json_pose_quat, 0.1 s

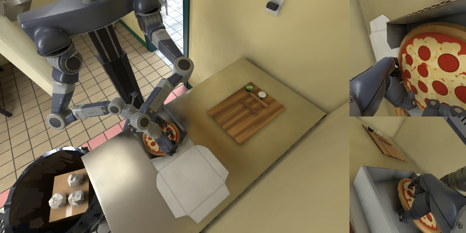R 422 -18 918, 31 25 -92, 73 56 40, 41, tips 15 10 121, 15 88 124, 6 44 74, -10 40 66, -21 39 59. L 542 -6 913, 1 72 -70, -81 41 42, 34, tips 15 -14 110, 15 -81 110, 6 -44 75, -10 -40 66, -22 -39 59. Base. Camera 805 -145 1666, -44 26 -86, 59 80 -6
{"right": {"position": [0.422, -0.018, 0.918], "rotation": [0.088, 0.434, 0.878, 0.185], "gripper": 0.041, "thumb": [0.015, 0.010, 0.121], "index": [0.015, 0.088, 0.124], "middle": [0.006, 0.044, 0.074], "ring": [-0.010, 0.040, 0.066], "little": [-0.021, 0.039, 0.059]}, "left": {"position": [0.542, -0.006, 0.913], "rotation": [0.181, -0.418, 0.820, 0.345], "gripper": 0.034, "thumb": [0.015, -0.014, 0.110], "index": [0.015, -0.081, 0.110], "middle": [0.006, -0.044, 0.075], "ring": [-0.010, -0.040, 0.066], "little": [-0.022, -0.039, 0.059]}, "base": [0.000, 0.000, 0.000]}

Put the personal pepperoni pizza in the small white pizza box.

{"right": {"position": [0.419, -0.017, 0.918], "rotation": [0.079, 0.436, 0.882, 0.163], "gripper": 0.045, "thumb": [0.018, 0.007, 0.124], "index": [0.015, 0.090, 0.125], "little": [-0.021, 0.039, 0.060]}, "left": {"position": [0.541, -0.007, 0.913], "rotation": [0.181, -0.416, 0.822, 0.344], "gripper": 0.032, "thumb": [0.015, -0.013, 0.110], "index": [0.014, -0.077, 0.109], "middle": [0.006, -0.043, 0.074], "ring": [-0.010, -0.040, 0.067], "little": [-0.021, -0.039, 0.059]}}
